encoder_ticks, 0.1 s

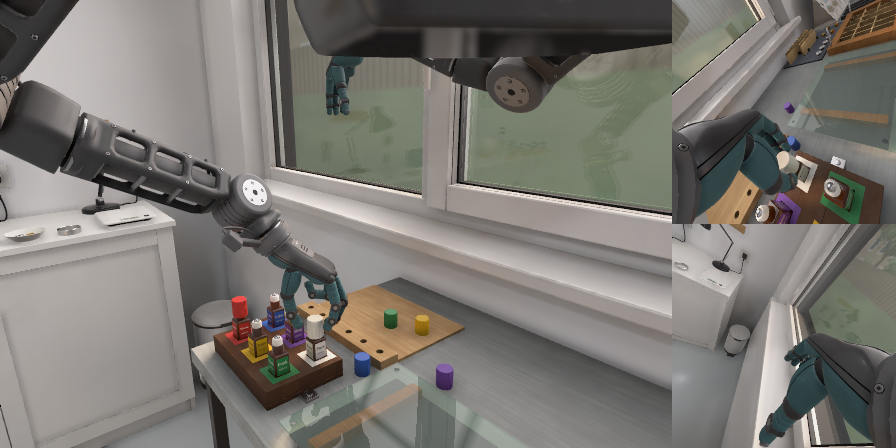R joints 58 8 -43 79 20 -90 39, 672 -44 421, 0 0 -100, 100 1 0, 96, tips 15 -12 123, 21 106 124, 4 106 125, -13 107 122. L joints 49 51 -98 107 86 -38 -62, 298 113 95, 0 1 -100, 28 96 1, 33, tips 15 -23 124, 24 -70 125, 6 -71 125, -10 -40 66. Torso joints 491. Camera -325 234 432, 93 -25 -27, -26 -96 -3
2708,2142,1563,2949,2280,1027,2489,96,15,-12,123,21,106,124,4,106,125,-13,107,122,2602,2625,936,3265,3025,1611,1342,33,15,-23,124,24,-70,125,6,-71,125,-10,-40,66,491

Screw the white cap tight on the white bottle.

2708,2143,1562,2950,2279,1026,2490,96,15,-12,123,21,106,124,4,106,125,-13,107,122,2467,2675,1042,3331,2768,1691,1688,33,15,-23,124,24,-70,125,6,-71,125,-10,-41,65,491
